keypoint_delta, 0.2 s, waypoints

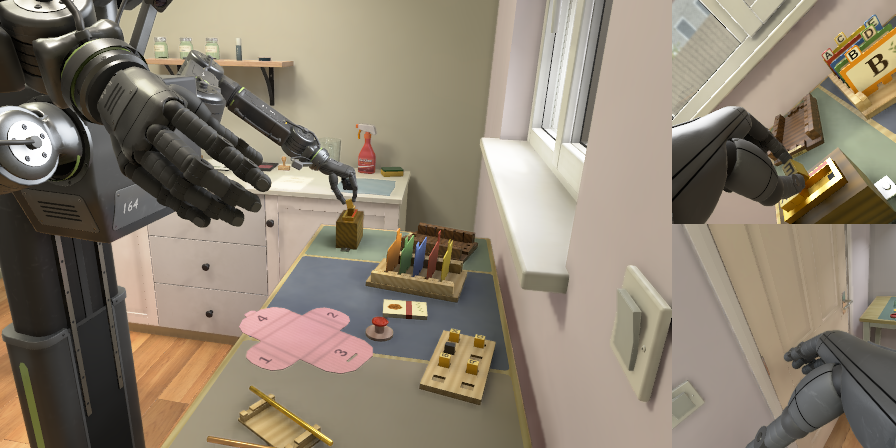R -60 88 362, 81 57 12, 16 -2 -99, 81, tips 13 -10 103, 18 89 104, 3 90 105, -11 90 102, -24 88 86. L 39 389 1292, 27 96 -6, -94 28 20, 6, tips 14 -26 104, 13 -52 105, 5 -37 54, -8 -35 48, -18 -35 44. Base. Camera 513, 0 34 94, 100 -1 0

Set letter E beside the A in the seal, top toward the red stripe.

R500500501 L504507500499499499489503501t499493498i501506498m500500500r500500500l500500500 B500500500
